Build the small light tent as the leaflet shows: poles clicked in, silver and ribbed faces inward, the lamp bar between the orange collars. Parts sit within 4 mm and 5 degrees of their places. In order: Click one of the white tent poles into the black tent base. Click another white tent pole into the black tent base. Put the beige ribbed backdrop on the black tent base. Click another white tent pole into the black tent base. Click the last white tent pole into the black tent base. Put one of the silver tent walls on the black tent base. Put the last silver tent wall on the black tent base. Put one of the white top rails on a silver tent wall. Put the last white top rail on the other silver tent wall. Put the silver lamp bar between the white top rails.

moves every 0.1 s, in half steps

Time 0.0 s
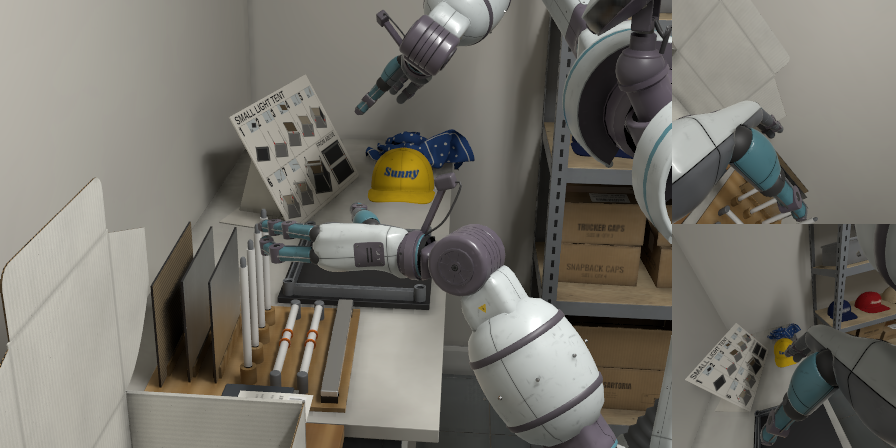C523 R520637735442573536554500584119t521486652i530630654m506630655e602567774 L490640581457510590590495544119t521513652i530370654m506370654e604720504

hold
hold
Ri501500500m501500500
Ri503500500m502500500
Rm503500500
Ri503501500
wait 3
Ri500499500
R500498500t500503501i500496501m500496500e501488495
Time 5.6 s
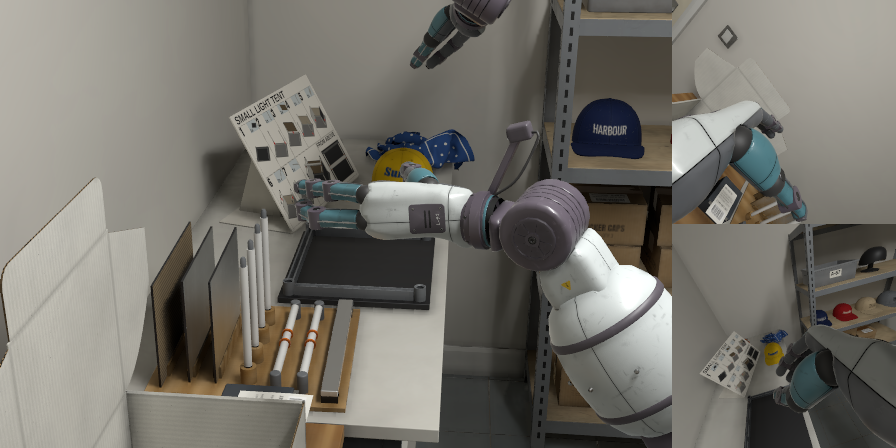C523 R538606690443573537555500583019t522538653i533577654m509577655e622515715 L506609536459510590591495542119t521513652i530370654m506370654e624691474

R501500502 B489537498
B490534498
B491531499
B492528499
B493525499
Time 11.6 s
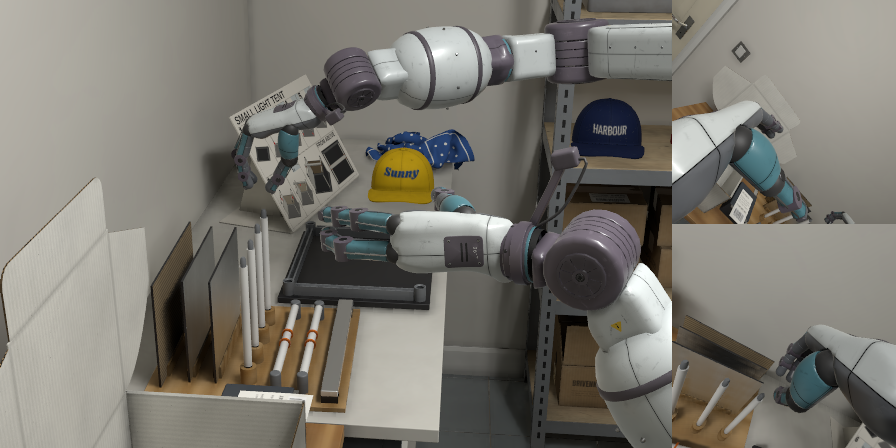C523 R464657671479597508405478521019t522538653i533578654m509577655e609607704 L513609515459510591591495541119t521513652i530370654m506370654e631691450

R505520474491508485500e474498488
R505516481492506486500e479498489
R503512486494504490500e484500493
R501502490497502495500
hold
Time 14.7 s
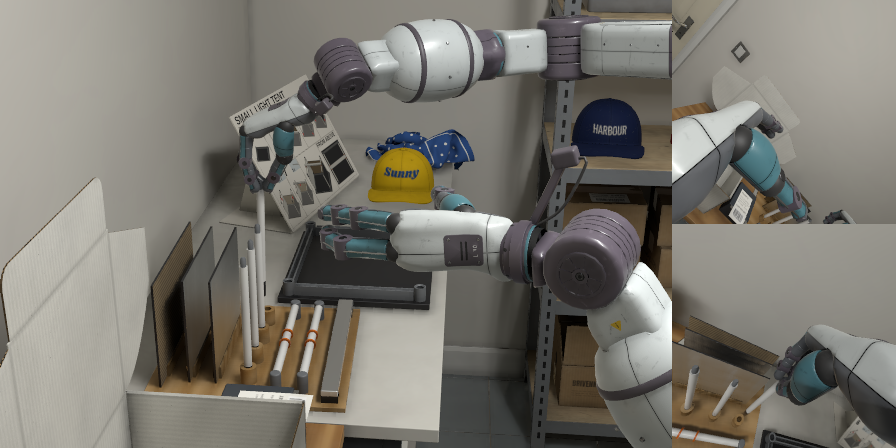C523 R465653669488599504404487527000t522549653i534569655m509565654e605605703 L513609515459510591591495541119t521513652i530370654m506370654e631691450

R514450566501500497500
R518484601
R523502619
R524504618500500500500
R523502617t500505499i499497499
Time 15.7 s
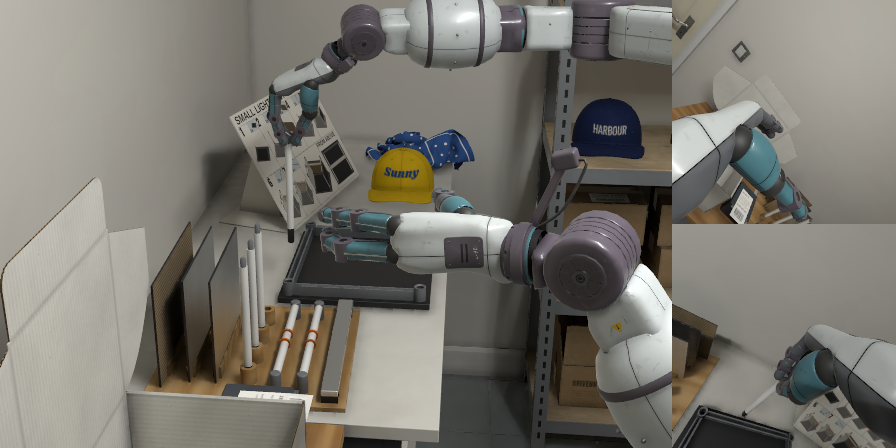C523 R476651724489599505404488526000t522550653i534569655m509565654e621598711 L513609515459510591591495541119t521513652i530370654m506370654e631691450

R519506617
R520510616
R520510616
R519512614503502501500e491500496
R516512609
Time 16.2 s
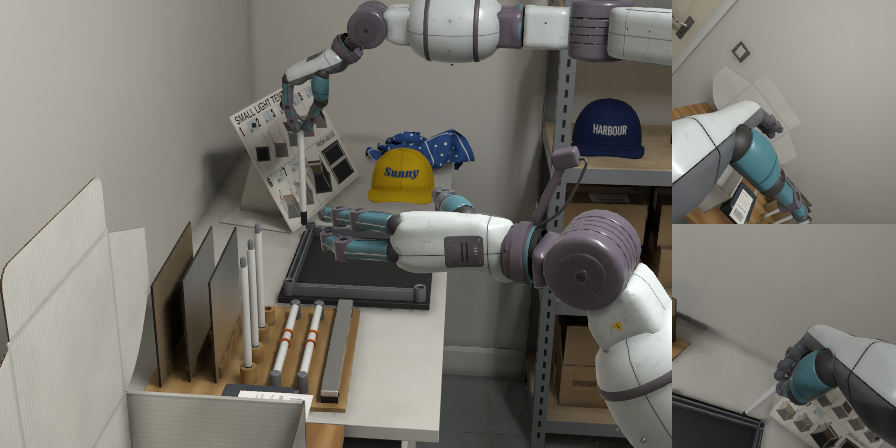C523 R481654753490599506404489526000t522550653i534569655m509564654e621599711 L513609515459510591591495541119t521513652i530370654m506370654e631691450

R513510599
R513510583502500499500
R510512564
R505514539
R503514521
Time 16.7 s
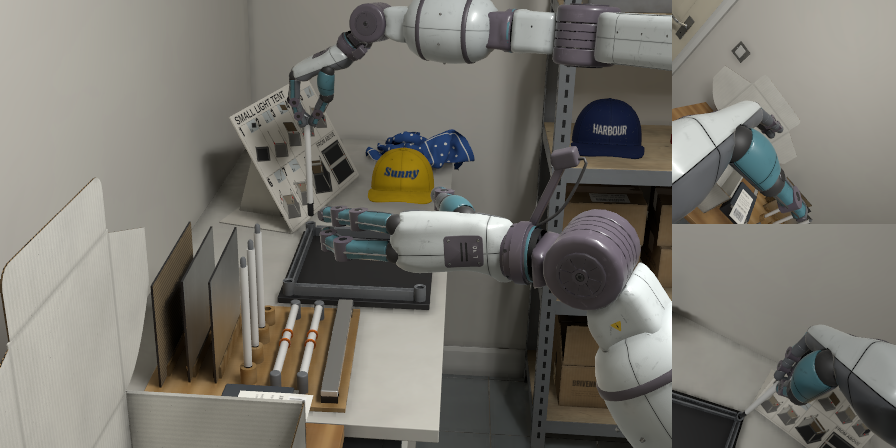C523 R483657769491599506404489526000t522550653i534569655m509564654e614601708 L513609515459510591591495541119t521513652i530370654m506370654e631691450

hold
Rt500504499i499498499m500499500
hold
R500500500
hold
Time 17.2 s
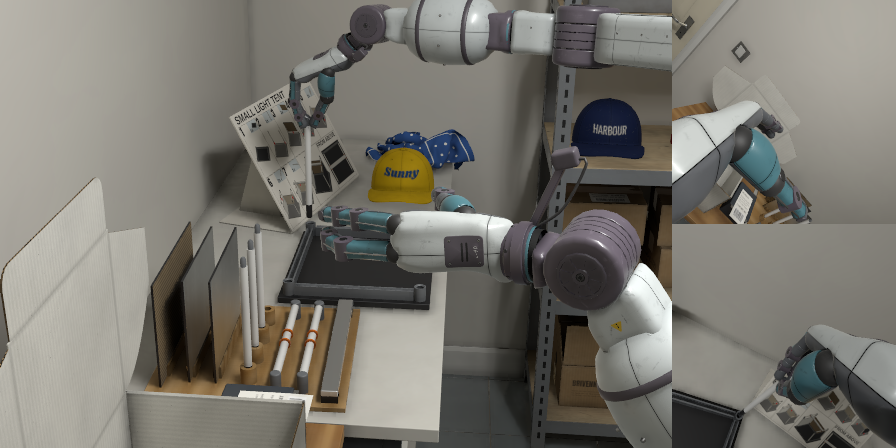C523 R484657770491599507404489526000t521549653i533569655m509564654e613601708 L513609515459510591591495541119t521513652i530370654m506370654e631691450

R501506497
R501512495
R501514495
R501512497
R500514500
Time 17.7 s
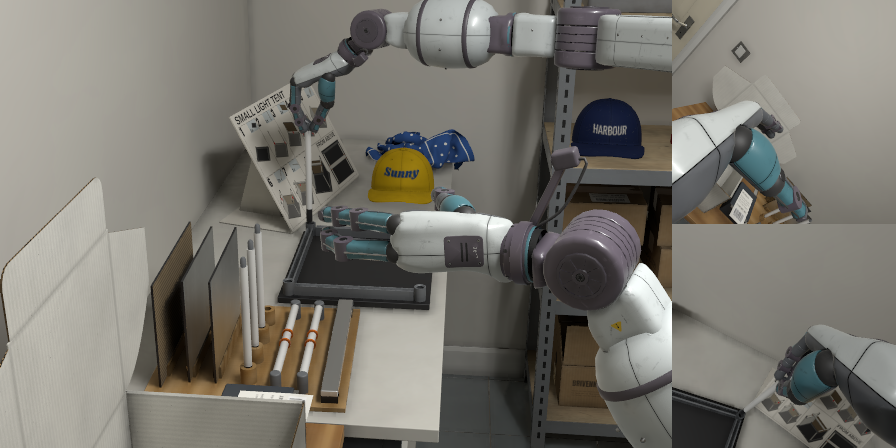C523 R484660769491599507404489526000t521549653i533569655m509564654e614602708 L513609515459510591591495541119t521513652i530370654m506370654e631691450

R500518500
R501522502
R502524503
R503518505
hold
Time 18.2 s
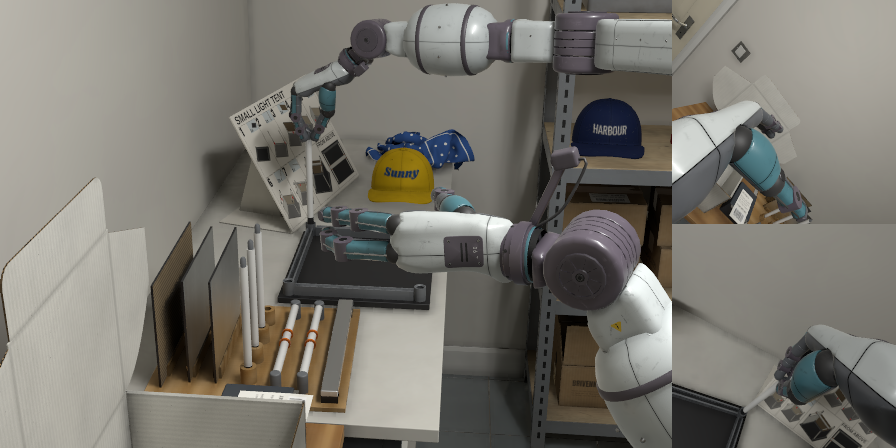C523 R484665770491599507404489526000t521549653i533569655m509564654e613604707 L513609515459510591591495541119t521513652i530370654m506370654e631691450

hold
hold
hold
R500508500
R501516502
R501524502
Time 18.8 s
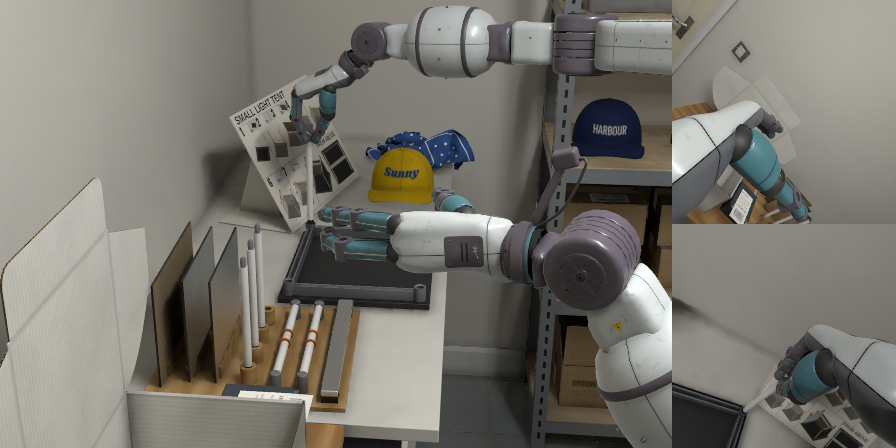C523 R484667770491599507404489526000t521549653i533569655m509564654e613605707 L513609515459510591591495541119t521513652i530370654m506370654e631691450

R500522500
R502520499
R500526500i500497499
Rt500505499m500499500
R497522502t500506499
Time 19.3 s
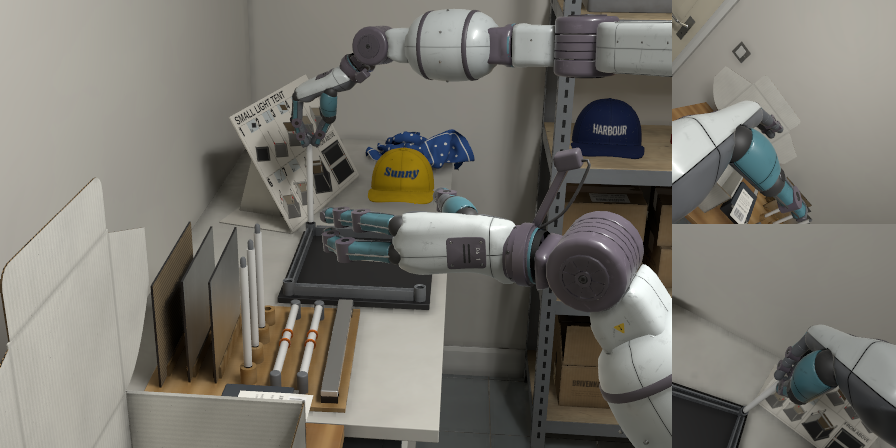C523 R484668770490599507404488526000t522550653i534569655m509564654e613606706 L514609514459510591591495541119t521513652i530370654m506370654e632691450

R498514501
R498504501
R499496503
R498492501
R498492501
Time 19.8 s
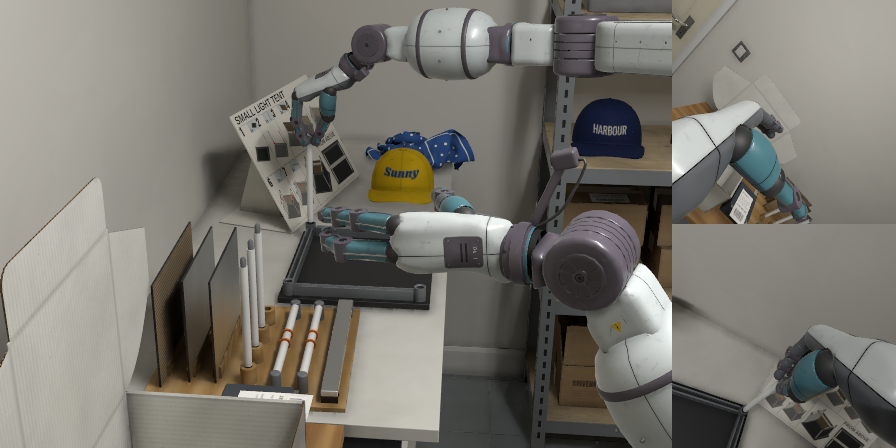C523 R484667770491599507404489526000t522550653i534569655m509564654e614605707 L513609515459510591591495541119t521513652i530370654m506370654e631691450

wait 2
Rt500507498i499495499m500498499
hold
Rt500505498i499497499m500500499
Rt500498499i499502499m500506500
Rt500491500i500507500m500512501
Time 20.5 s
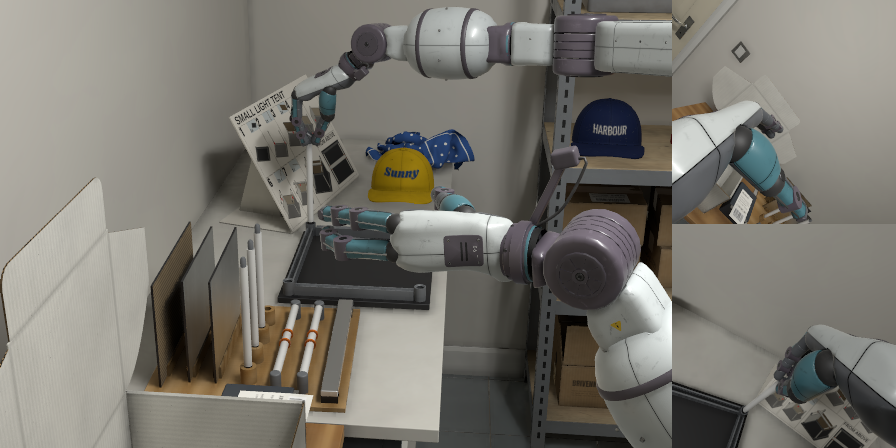C523 R484667770491599507404489526000t521549653i534569655m509565653e613605707 L513609515459510591591495541119t521513652i530370654m506370654e631691450

Rt500489500i500508500m500512501
Rt500490500i500508500m500510501
Rt500495500i500504500m500504500
Rt500499500i500501500
R500500500
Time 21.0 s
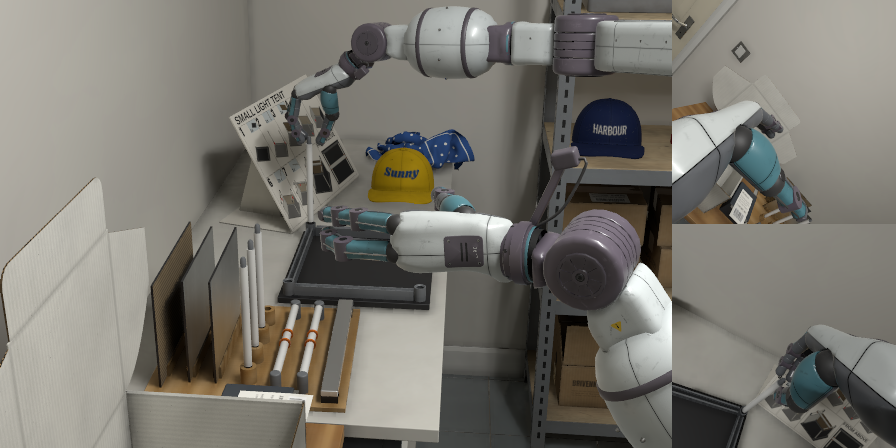C523 R484666770491599507404489526019t521538653i534578655m509578654e613605707 L513609515459510591591495541119t521513652i530370654m506370654e631691450

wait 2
R500466500e506480506
R499440491
R497442455
R494476415
R491498391
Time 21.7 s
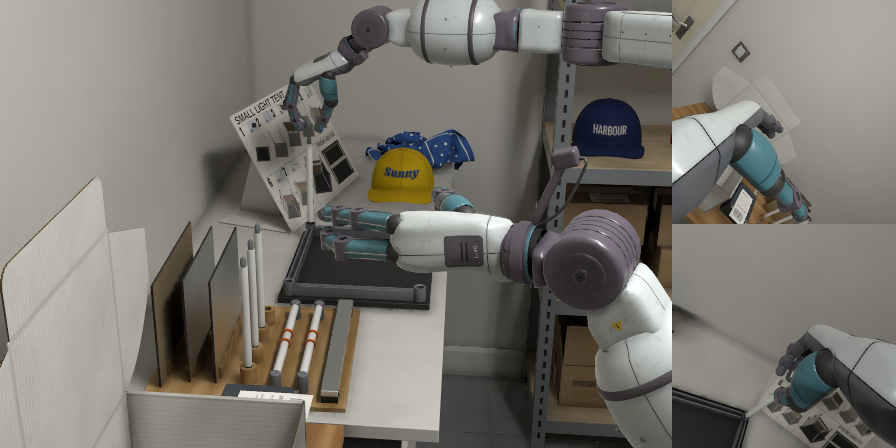C523 R484657762491599507404489526019t521538653i534578655m509578654e619600710 L513609515459510591591495541119t521513652i530370654m506370654e631691450

R486502387498500501500
R485506385
R486506387
R486504387496498500500e504494502
R483504386e497496499
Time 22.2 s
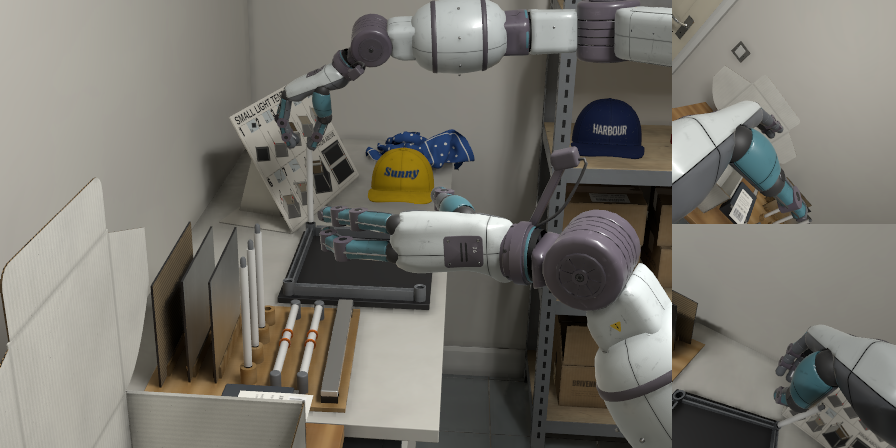C523 R480658734490599507404488526019t521538653i534578655m509578654e624599712 L513609515459510591591495541119t521513652i530370654m506370654e631691450

R482502387e491500496
R481506386
R479504387498500501500
R479504387
R480504389
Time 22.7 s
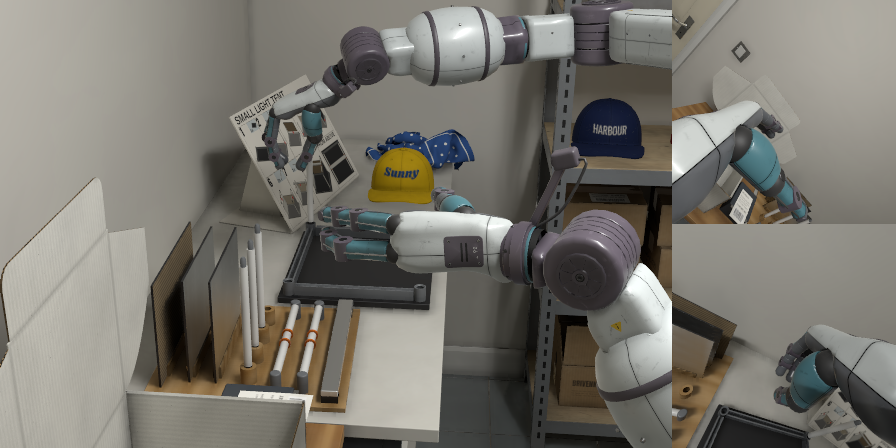C523 R476659705489599505404488527019t521538653i534578655m509578654e621601711 L513609515459510591591495541119t521513652i530370654m506370654e631691450

R477502388
R475502389e458512481
R474502387497500499500
R474502390
R475504389
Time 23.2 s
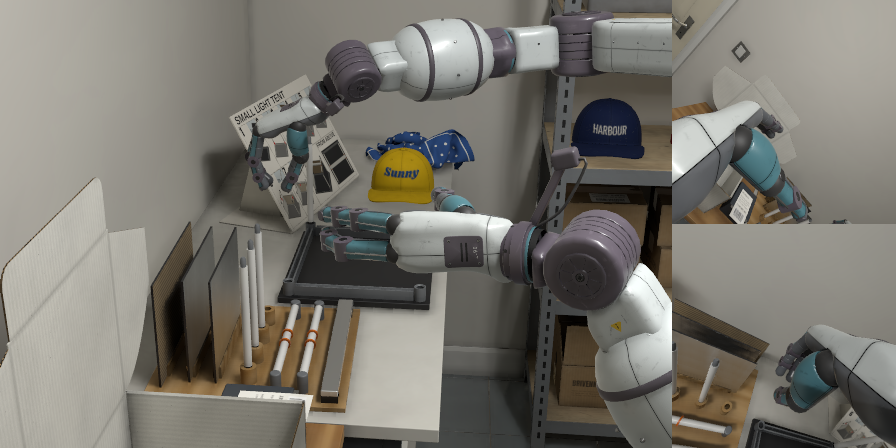C523 R470659677489599504404488527019t521538653i534578655m509578654e610605706 L513609515459510591591495541119t521513652i530370654m506370654e631691450

R477504395
R478502401e454514469
R481502418e460510473
R486500434e468508477
R491504454e476510484
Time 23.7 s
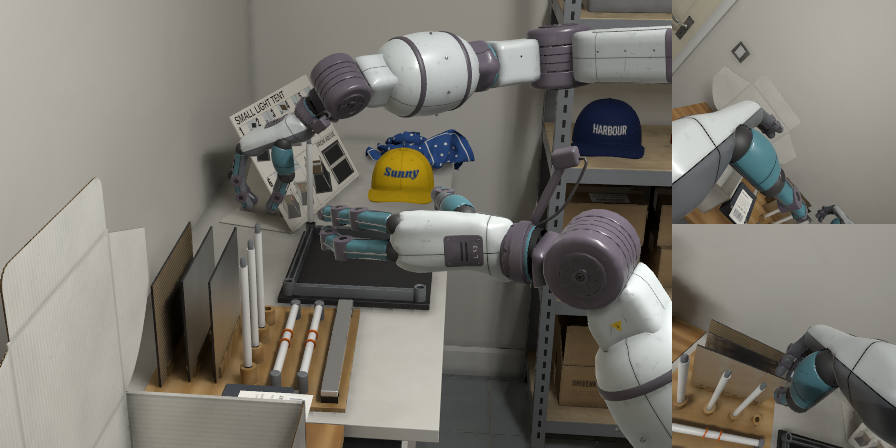C523 R464660655489599504404488527019t521538653i534578655m509578654e599609698 L513609515459510591591495541119t521513652i530370654m506370654e631691450

R493502469e485506490
R495500484
hold
hold
R501500502
hold
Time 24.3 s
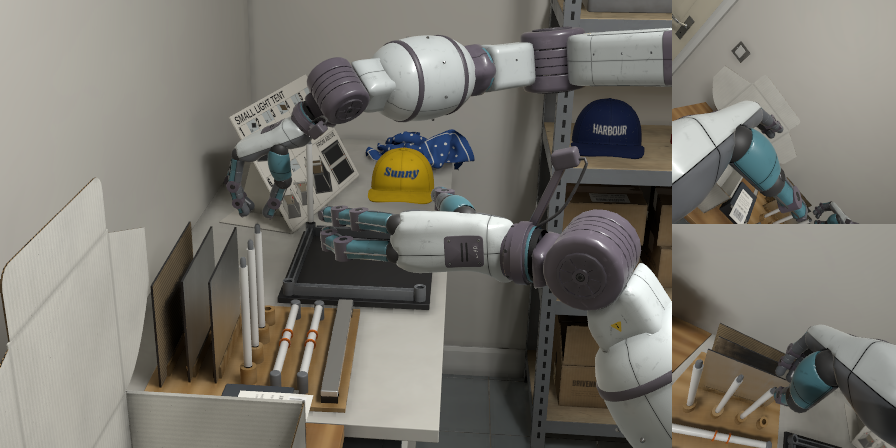C523 R464660651489599504404488527019t521538653i534578655m509578654e597610697 L513609515459510591591495541119t521513652i530370654m506370654e631691450

hold
R500518500499498503500t500502500i500498500m500498500
R500536500t500505500i500495500m500495500
R501548502t500505500i500495500
R500540500t500505500i500494500m500495500
R500526500t500505500i500494500m500495500
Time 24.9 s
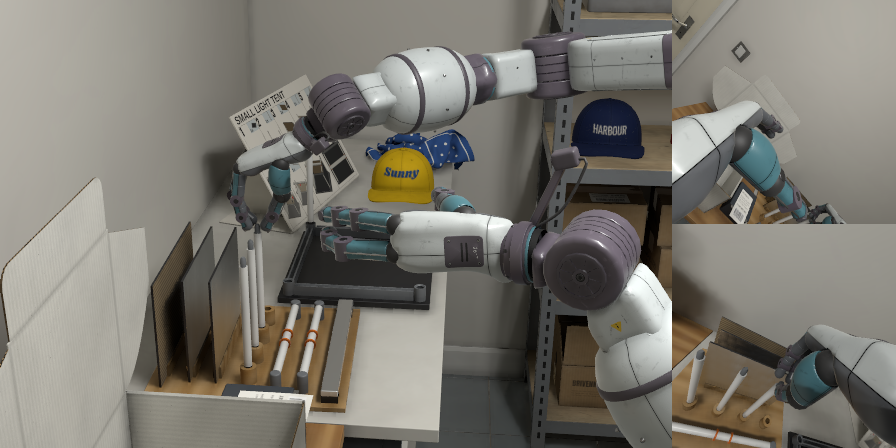C523 R463668651488599504404487526009t522543653i534572655m509573655e598613697 L513609515459510591591495541119t521513652i530370654m506370654e631691450

Rt500504500i500494500m500495500
Rt500505500i500494500m500495500
Rt500501500i499498500m500499500
Rt500504499i499498499m500499499
Rt500505497i499498498m500498498
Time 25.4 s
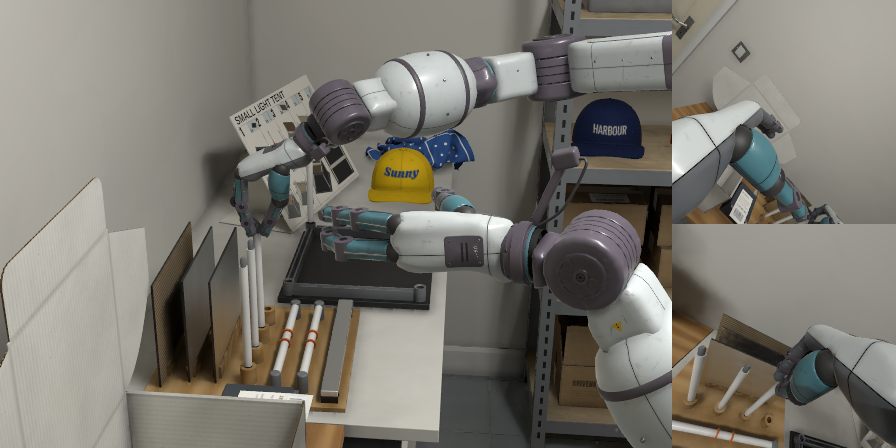C523 R464669651488599504404487526000t521547654i534567655m509568655e598613697 L513609515459510591591495541119t521513652i530370654m506370654e631691450

hold
Rt500507498i499496499m500496499
hold
hold
hold
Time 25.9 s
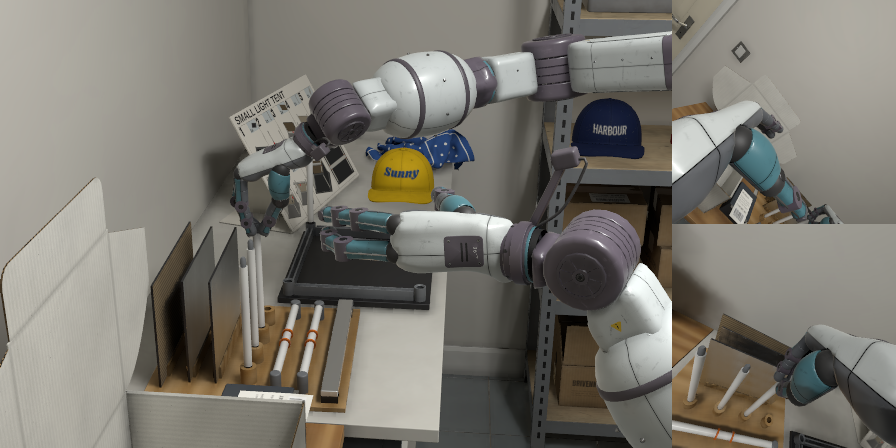C523 R464669651488599504404487526000t521548653i534566655m509567655e598613697 L513609515459510591591495541119t521513652i530370654m506370654e631691450

R500466500
R500430500
R500404512e504462511
R506416529e511462514
R514450566e529470525
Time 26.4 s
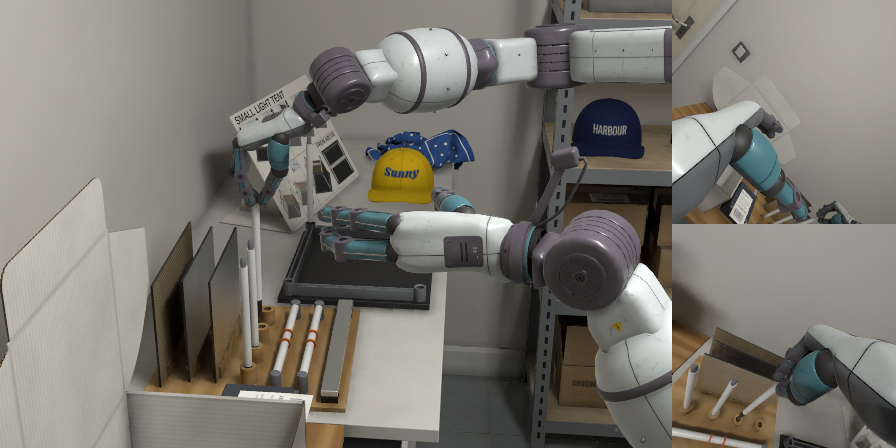C523 R464654653487599504404487526000t521548653i534566655m509567655e599607698 L513609515459510591591495541119t521513652i530370654m506370654e631691450

R520490595e545482532
R526520617501500497500e556486534
R526518617502500499500e555486533
R527512612502500499500e552484529
R530518601503500498500e548488525
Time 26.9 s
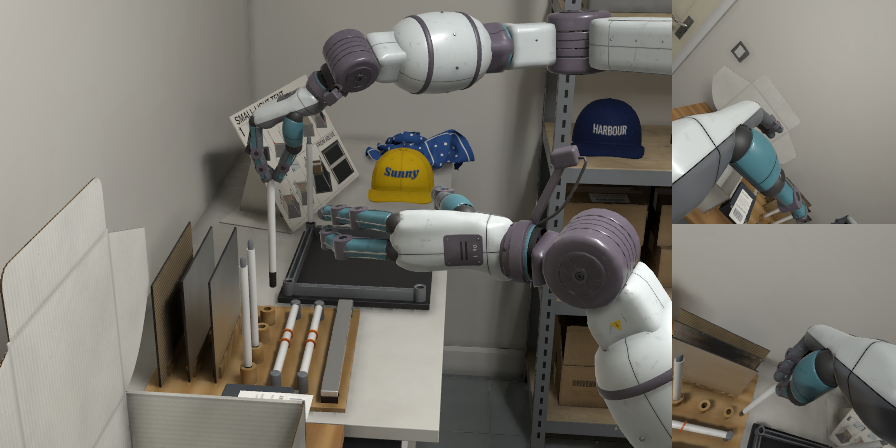C523 R470655679489599505404488526000t521548653i534566655m509567655e611603706 L513609515459510591591495541119t521513652i530370654m506370654e631691450

R527510584
R523508570502502499500
R517510548
R509508530
R503506512502500499500
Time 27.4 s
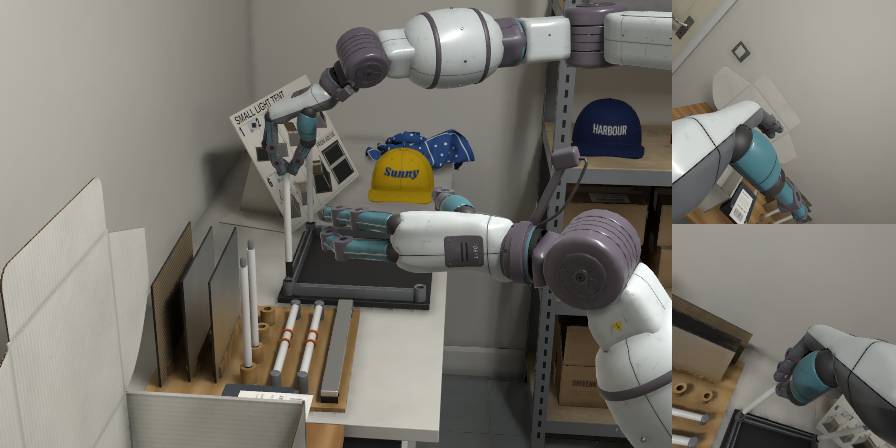C523 R475657695490599506404488526000t521548653i534566655m509567655e618601710 L513609515459510591591495541119t521513652i530370654m506370654e631691450

hold
hold
R496504500
R494510501
R494514501
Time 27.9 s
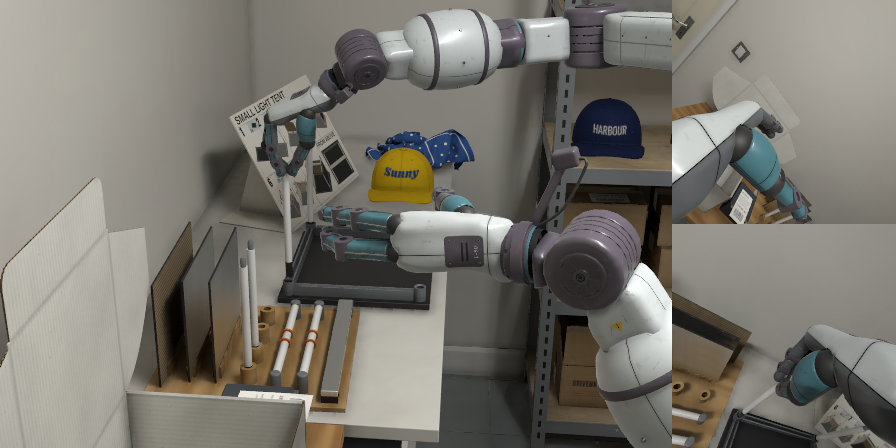C523 R474658696490599507404489526000t521548653i534566655m509567655e618602709 L513609515459510591591495541119t521513652i530370654m506370654e631691450

R497514499
R499514498
R500516500
R502520499
R503524498
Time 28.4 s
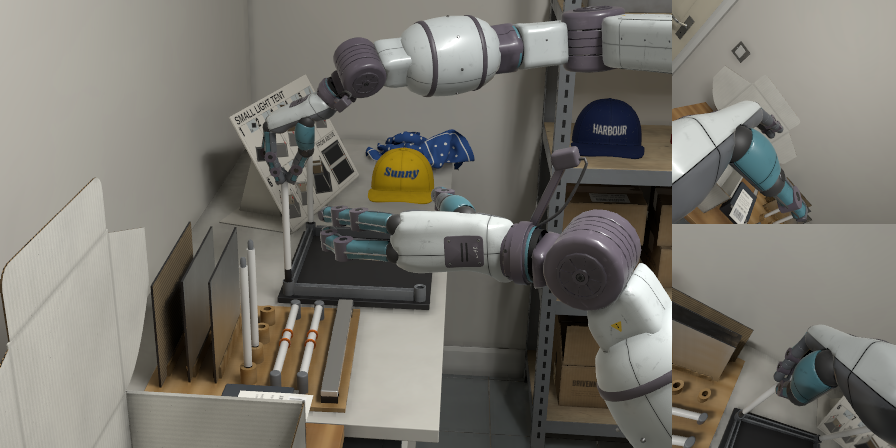C523 R474662696490599507404489526000t521548653i534566655m509567655e617603709 L513609515459510591591495541119t521513652i530370654m506370654e631691450

R503518498
hold
hold
hold
hold
R500508500
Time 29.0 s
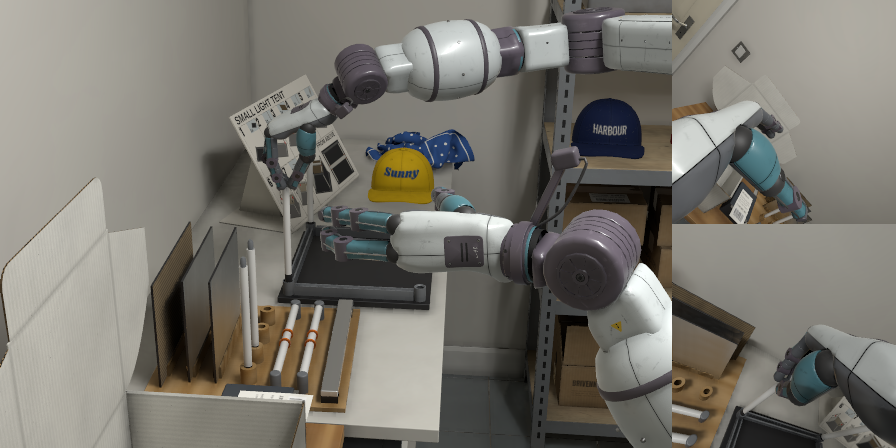C523 R474665695490599507404489526000t521548653i534566655m509567655e618604709 L513609515459510591591495541119t521513652i530370654m506370654e631691450

R502516499
R502524499
R500522500
R500520500
R502524499
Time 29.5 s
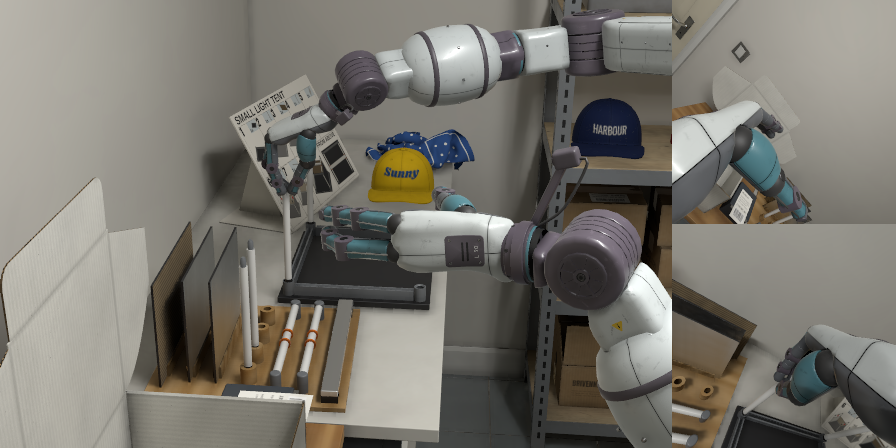C523 R474667695489599507404488526000t521548653i533566655m509567654e617605709 L514609515459510591591495541119t521513652i530370654m506370654e631691450

R501526502499500498500
R499522503
R499514503
R501504502
R499496503
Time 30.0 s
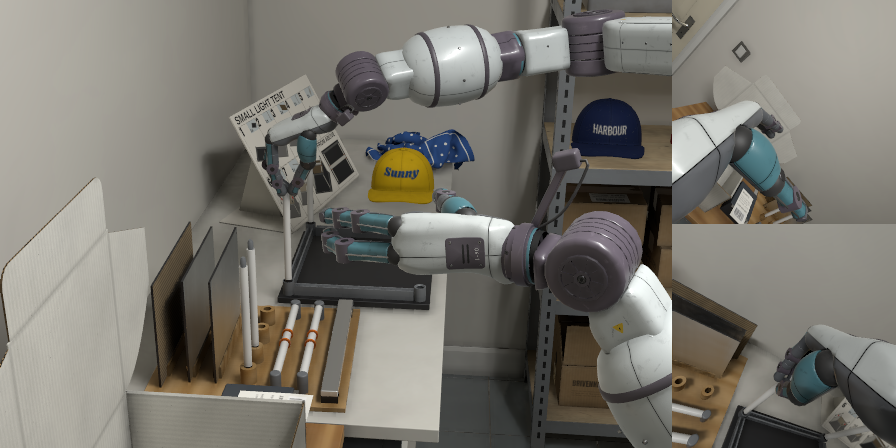C523 R475667695489599507404488526000t521548653i533566655m509567654e618605709 L514609515459510591591495541119t521513652i530370654m506370654e632691450

R499492503
R500490500
hold
hold
hold
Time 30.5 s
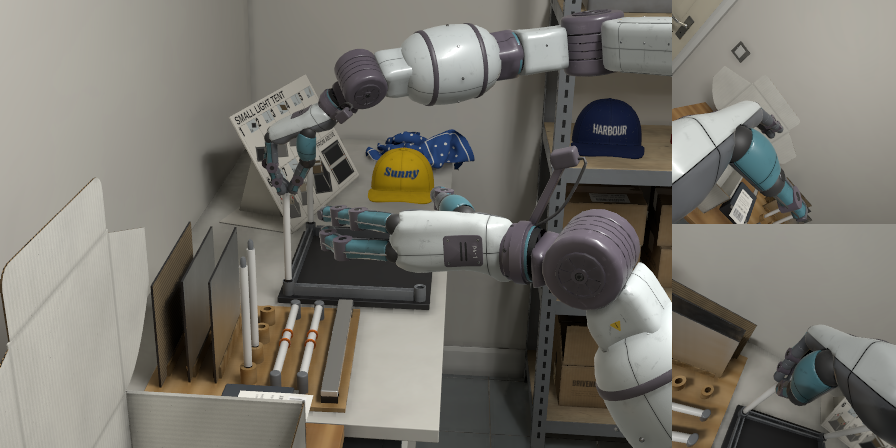C523 R475667695490599507404489526000t521548653i534566655m509567655e618605709 L513609515459510591591495541119t521513652i530370654m506370654e631691450

hold
Rt500504499i500497499m499499499
Rt500498500i500503500m500504500
Rt500492500i501510501m500509500
Rt500491500i500508499m500511500
Rt500492500i500509499m500508500
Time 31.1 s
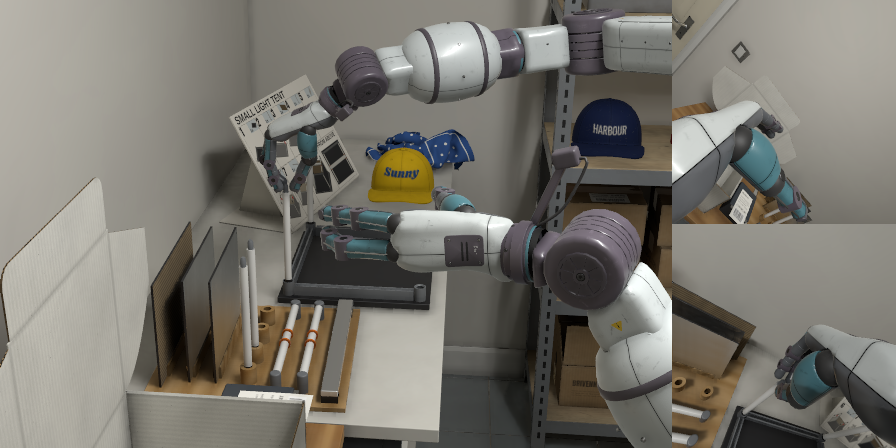C523 R475666695490599507404488526011t521542653i534573655m509574654e618604709 L513609515459510591591495541119t521513652i530370654m506370654e631691450

hold
hold
Ri500501501
hold
hold
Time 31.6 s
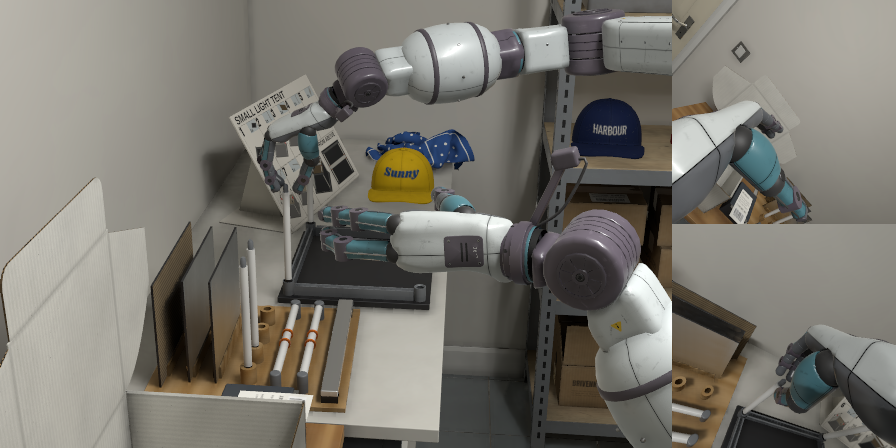C523 R475666695490599507404489526020t521538653i534578655m509578654e618604709 L513609515459510591591495541119t521513652i530370654m506370654e631691450

R500470500t500499500m500501500e499484503
R496442493497498499500
R478442467488494500500i500501500
R459476436478490499500
R442508418474490499500
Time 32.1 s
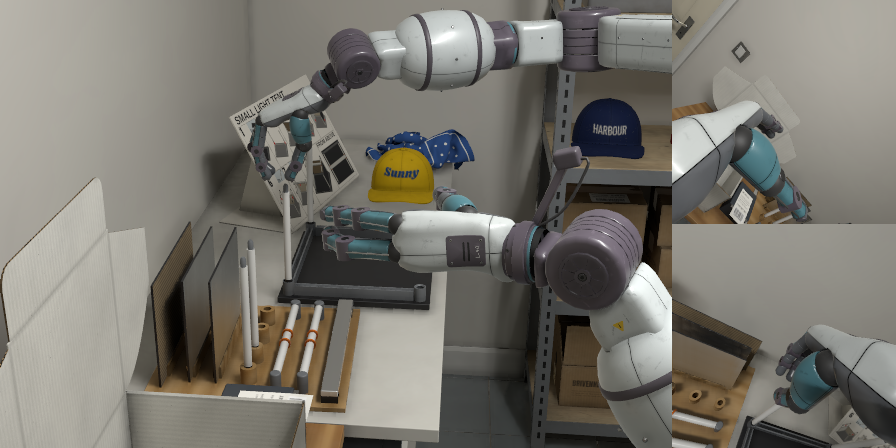C523 R470658687490599497403491523021t521537653i534579655m509579654e614603708 L514609515459510591591495541119t521513652i530370654m506370654e631691450

R433516419474490499500
R431522420474490499500
R429522424477490500500
R425520426479492501500e426526446
R421520426482492501500e422524440
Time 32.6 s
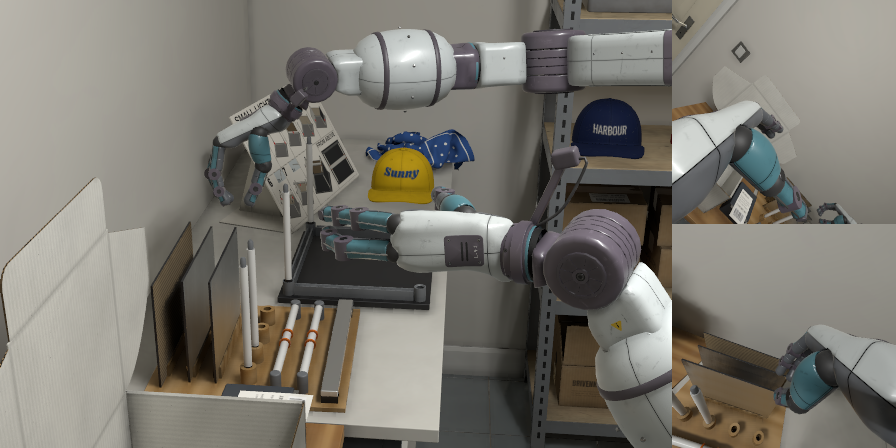C523 R452663666493597476401497516022t521537653i534579655m509579654e597610696 L513609515459510591591495542119t521513652i530370654m506370654e631691450

R417520431485494502500e420522433
R414522435485494502500e420524424
R416520441488496503500
R423518446489496502500
R437516456492498502500
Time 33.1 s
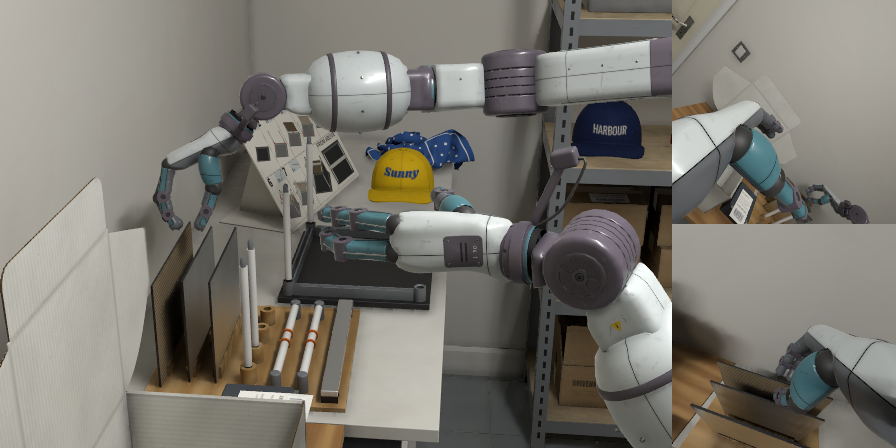C523 R431667650494593464401498511022t521537653i534579655m509579654e577615677 L513609515459510591591495542119t521513652i530370654m506370654e631691450

R452516466494498501500
R470520481
R485520490
hold
R500504500
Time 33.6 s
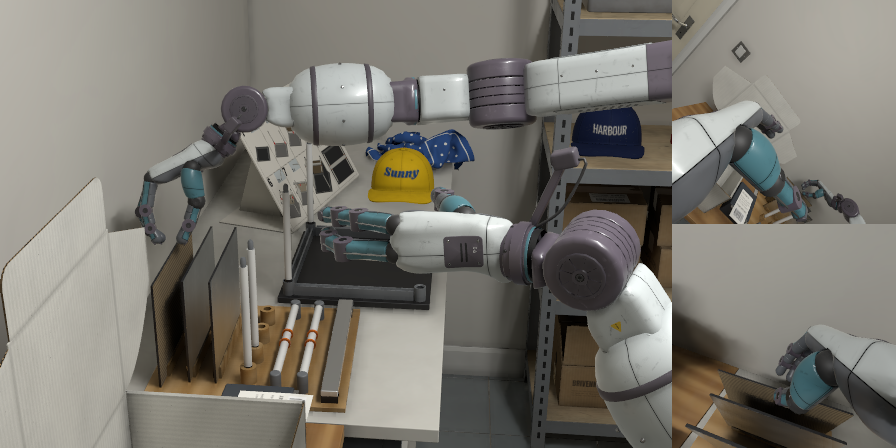C523 R426671646494592462401498510022t521537653i534579655m509579654e569617667 L513609515459510591591495541119t521513652i530370654m506370654e631691450

R500500500
R500502500500500500500
hold
hold
R499520498t500503500i500495500m500497500
